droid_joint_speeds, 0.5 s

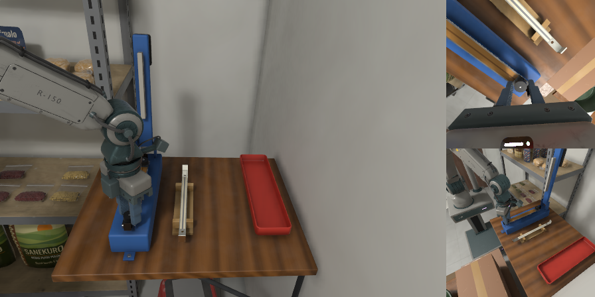R joints -14 26 13 102 -6 53 -14, 514 202 89, -1 0 -100, 69 -72 -1, 33. Torso joints 469. Base. Camera 636 -306 575, 12 84 -53, 99 -10 7

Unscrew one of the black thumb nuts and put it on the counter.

[0.23, 0.03, 0.31, 0.00, -0.18, 0.02, -1.19, 0.84, 0.000, 0.000, 0.000, 0.000]
